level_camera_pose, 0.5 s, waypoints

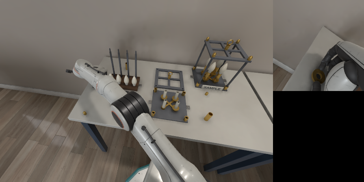R -292 670 661, -5 100 5, 18 -4 98, 19, tips 24 37 154, 24 94 156, 9 61 96, -14 58 86, -30 57 78. Base. Head 27 49. Camera 1487, 0 76 65, 100 0 0
R427668415495600505518496598019t500500500i500500500m500500500r500500500l500500500 B500500500 E500500

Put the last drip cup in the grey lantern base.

R430652409496600505534497594004t501507499i501494498m500501495r499502494l499502495
